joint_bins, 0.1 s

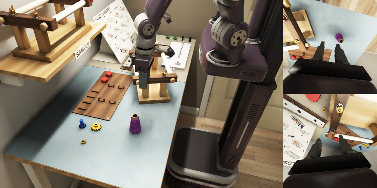R joints -24 5 40 103 -6 8 -13, 442 -23 201, 38 15 -91, -66 74 -15, 57. L joints 30 17 13 120 0 30 -30, 338 349 199, 0 0 -100, 0 100 0, 36. Torso joints 733. Base. Camera 177 1026 700, 19 -76 -63, -97 -26 1

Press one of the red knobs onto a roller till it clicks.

131 101 171 99 116 127 136 154 128 128 128 128 128 128 128 97 128 128 128 128
